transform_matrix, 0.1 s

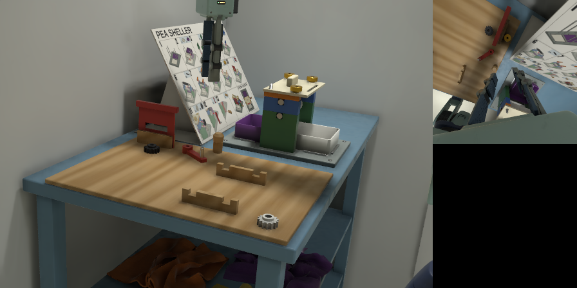R 596 -100 1052, 0 0 -100, 66 -75 0, 44. Base. Camera 116 995 1262, 36 -88 -31, -91 -40 6
matrix: 0.752 0.659 -0.004 0.596 0.659 -0.752 -0.003 -0.100 -0.005 0.000 -1.000 1.052; gripper: 0.044
base: 0.000 0.000 0.000

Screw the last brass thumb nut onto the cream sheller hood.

matrix: 0.527 0.850 0.006 0.628 0.850 -0.527 -0.005 -0.089 -0.001 0.008 -1.000 1.046
